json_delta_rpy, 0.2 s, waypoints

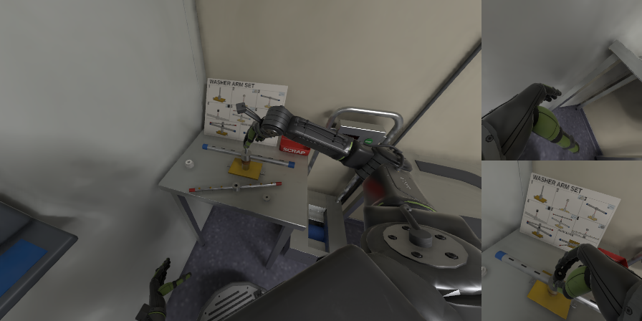R 539 -265 1009, 24 34 -91, 80 -60 -1, 19, tips 15 29 124, 24 62 126, 6 63 126, -10 40 61, -21 40 56. L 321 131 685, 51 -76 -41, -75 -62 23, 96, tips 15 12 123, 21 -106 124, 4 -106 125, -13 -107 122, -28 -104 102. Base. Head -24 45. Camera 95 -35 1416, 64 -29 -71, -41 -91 0

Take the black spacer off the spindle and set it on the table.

{"right": {"position": {"x": 0.4, "y": 1.2, "z": 27.9}, "rotation": {"roll": -0.7, "pitch": 0.5, "yaw": -0.3}, "grip": 0.04, "thumb": {"thumb_x": 1.2, "thumb_y": 8.2, "thumb_z": -2.0}, "index": {"index_x": -1.2, "index_y": -5.7, "index_z": -2.0}, "middle": {"middle_x": 0.0, "middle_y": -5.0, "middle_z": -2.1}, "ring": {"ring_x": 0.0, "ring_y": -0.1, "ring_z": -2.2}, "little": {"little_x": -0.1, "little_y": -0.5, "little_z": -1.4}}, "left": {"position": {"x": -0.2, "y": -0.2, "z": 0.4}, "rotation": {"roll": -0.5, "pitch": -0.5, "yaw": 0.2}}, "base": {"forward": 0.4, "left": -0.1, "turn_left": 0.0}, "head": {"pan": 0.1, "tilt": -0.1}}
